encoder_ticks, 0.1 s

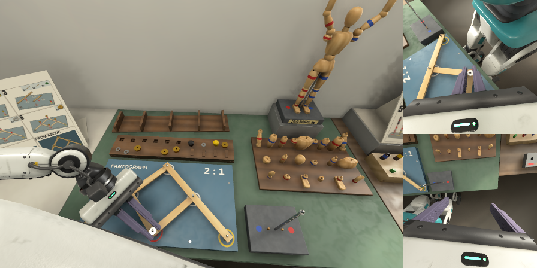R joints 101 85 -70 132 -67 112 -128, 280 -342 300, 0 0 -100, 0 -100 0, 128. L joints 25 84 -64 135 -81 49 -75, 197 172 64, -20 -61 -77, -95 31 0, 16. Torso joints 339. Base. Head 16 50. Camera 144 21 564, 62 18 -76, 28 -96 0
3197,3010,1254,3549,1283,3321,592,128,2336,3006,1324,3586,1128,2609,1198,16,339,0,0,2048,2231,2614

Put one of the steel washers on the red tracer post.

3197,3010,1254,3549,1283,3321,592,128,2336,3006,1324,3586,1128,2609,1198,28,339,0,0,2048,2231,2614
